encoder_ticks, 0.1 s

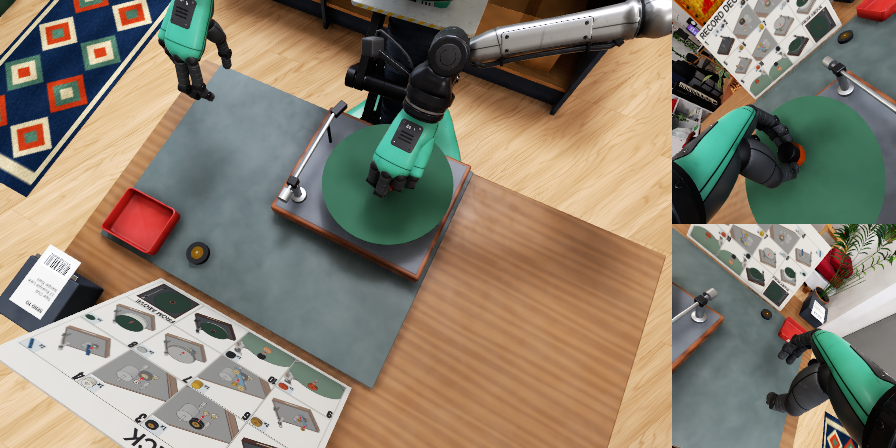R joints 85 73 -57 133 -111 90 -121, 441 -231 1049, 0 0 -100, 100 -7 0, 52, tips 15 13 125, 24 80 126, 7 80 125, -10 40 66, -21 39 60. L joints 131 48 -120 127 -113 61 -101, 470 97 980, 1 -2 -100, -99 13 -1, 28, tips 15 -22 125, 24 -65 126, 6 -66 126, -10 -40 66, -21 -39 60. Torso joints 232. Base. Camera 745 163 1588, -25 -18 -95, -40 92 -6
3014,2883,1401,3563,783,3071,676,52,15,13,125,24,80,126,7,80,125,-10,40,66,-21,39,60,3544,2592,682,3492,767,2739,901,28,15,-22,125,24,-65,126,6,-66,126,-10,-40,66,-21,-39,60,232,0,0,2048

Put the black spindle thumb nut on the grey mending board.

3014,2884,1402,3564,784,3071,676,52,15,13,125,24,80,126,7,80,125,-10,40,67,-21,39,60,3539,2512,698,3474,779,2876,1130,11,16,-32,123,23,-61,124,6,-59,124,-10,-40,64,-21,-39,58,232,0,0,2048
